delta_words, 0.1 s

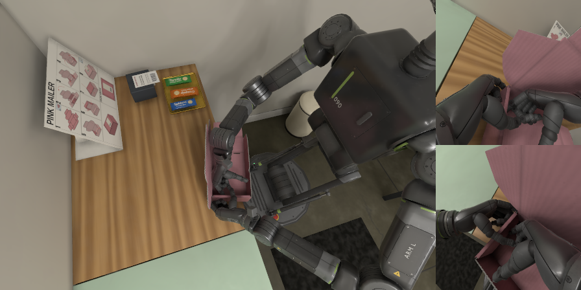R 105 810 205, 67 66 -35, -74 52 -42, 67, tips 15 -12 123, 15 97 127, 6 43 74, -10 40 66, -22 39 59. L 53 810 187, -24 40 88, 90 -25 36, 44, tips 16 -6 125, 15 -87 125, 6 -43 73, -10 -40 66, -22 -39 60. Base. Camera 1665, 5 90 43, 100 -6 0

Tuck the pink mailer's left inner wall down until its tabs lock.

R right 1 up 2 near 7 tipnear 1 ccw 1 open 9t500500500i510523491m500499502r499500500l500500501 L right 3 down 14 away 7 tipaway 1 tipleft 1 close 15t488489499i501502501m499498509r500500500l500500500 B500500500
